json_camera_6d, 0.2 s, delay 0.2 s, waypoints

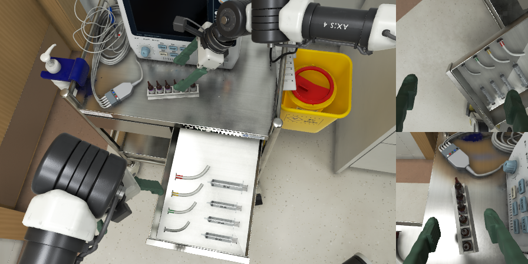R -45 -156 895, -53 32 79, -2 -93 36, 65. L -143 156 708, 7 35 93, 82 -55 15, 124. Camera 1630, -7 -36 -93
{"right": {"position": [-0.045, -0.156, 0.895], "rotation": [-0.850, -0.170, -0.499, -0.024, -0.933, 0.359], "gripper": 0.065}, "left": {"position": [-0.143, 0.156, 0.708], "rotation": [-0.565, -0.756, 0.329, 0.822, -0.550, 0.148], "gripper": 0.124}}

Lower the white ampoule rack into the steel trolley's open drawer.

{"right": {"position": [-0.050, -0.133, 0.954], "rotation": [-0.853, -0.174, -0.492, -0.020, -0.931, 0.364], "gripper": 0.056}, "left": {"position": [-0.144, 0.156, 0.709], "rotation": [-0.566, -0.755, 0.331, 0.822, -0.551, 0.148], "gripper": 0.124}}
